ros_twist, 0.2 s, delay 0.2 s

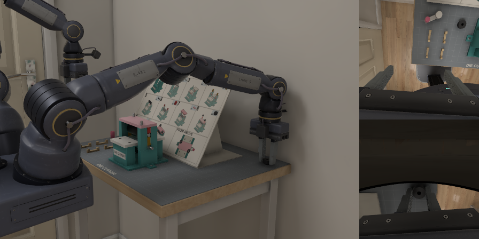R 662 -365 16, -1 0 -100, -1 -100 0, 27. L 339 198 170, 0 -1 -100, -10 -99 1, 110. Base. Camera -352 -1029 422, 67 70 -23, 72 -69 1

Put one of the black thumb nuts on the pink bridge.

right_twist: {linear: {x: 0.001, y: 0.001, z: 0.020}, angular: {x: 0.00, y: 0.00, z: 0.00}}
right_gripper: {position: 0.020}
left_twist: {linear: {x: 0.000, y: 0.000, z: 0.000}, angular: {x: 0.00, y: 0.00, z: 0.00}}
left_gripper: {position: 0.110}
cmd_vel: {linear: {x: 0.000, y: 0.000}, angular: {z: 0.00}}
